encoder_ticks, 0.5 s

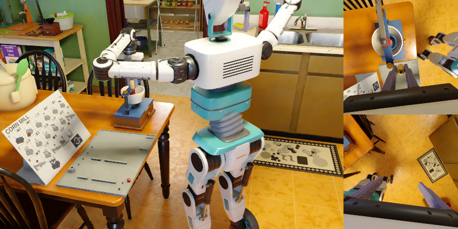R joints -9 128 32 100 -49 100 -152, 364 -355 1215, 0 0 -100, 0 -100 0, 128. L joints 95 63 -81 113 98 -104 5, 400 302 1038, -3 2 -100, -71 -70 1, 26. Torso joints 390. Base. Camera -1070 916 1732, 76 -43 -49, -51 -86 -3
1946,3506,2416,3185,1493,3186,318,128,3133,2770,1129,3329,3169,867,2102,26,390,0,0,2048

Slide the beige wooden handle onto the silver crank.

1945,3504,2415,3186,1492,3185,318,128,3235,2507,1059,3032,3190,846,2063,0,390,0,0,2048
